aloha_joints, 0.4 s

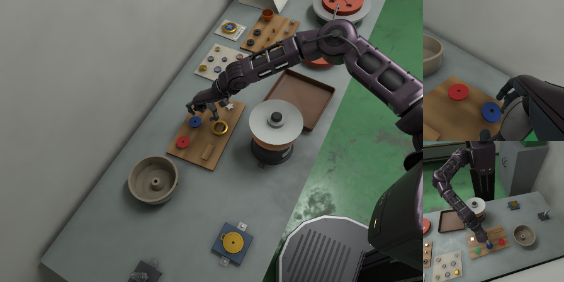R joints 98 32 -125 71 103 -23 38, 650 -116 70, -3 35 -94, 100 9 0, 33, tips 13 8 92, 13 70 92, 5 37 62, -8 34 56, -18 33 50. Torso joints 604. Base. Camera 297 310 901, 30 -38 -87, -87 -48 -9
[1.719, 0.555, -2.182, 1.244, 1.800, -0.393, 0.671, 0.41, 0.013, 0.008, 0.092, 0.013, 0.070, 0.092, 0.005, 0.037, 0.062, -0.008, 0.034, 0.056, -0.018, 0.033, 0.050, 0.604, 0.000, 0.000, 0.000]

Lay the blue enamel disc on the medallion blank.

[1.675, 0.531, -2.182, 1.178, 1.461, -0.412, 1.178, 0.41, 0.013, 0.008, 0.092, 0.013, 0.070, 0.092, 0.005, 0.037, 0.063, -0.008, 0.034, 0.056, -0.018, 0.033, 0.050, 0.605, 0.000, 0.000, 0.000]
